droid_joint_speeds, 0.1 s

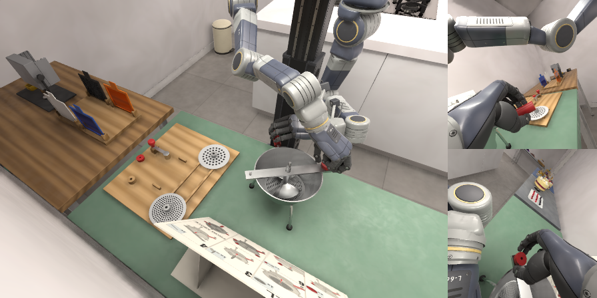R joints -40 75 -29 32 50 -73 -37, 443 325 173, 0 0 -100, -2 100 0, 32, tips 15 24 124, 24 71 126, 7 71 125, -10 40 63, -21 40 57. L joints 78 -3 -44 108 84 -96 -59, 388 137 144, 23 -71 -66, -51 49 -70, 17, tips 15 -31 124, 21 -63 125, 4 -63 125, -13 -62 122, -28 -61 109. Torso joints 653. Base. Camera 916 357 710, -49 -43 -76, -60 80 -5

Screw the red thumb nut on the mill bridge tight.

[0.00, 0.00, 0.00, 0.00, 0.00, 0.00, 0.00, 0.71, 0.005, 0.034, 0.000, -0.005, -0.041, 0.000, 0.000, -0.031, 0.000, 0.000, 0.001, 0.025, 0.000, -0.010, 0.007, 0.00, 0.00, 0.00, 0.00, 0.00, 0.00, 0.00, 0.97, 0.000, 0.000, 0.000, 0.000, 0.000, 0.000, 0.000, 0.000, 0.000, 0.000, 0.000, 0.000, 0.000, 0.000, 0.000, 0.000, 0.000, 0.000, 0.00]
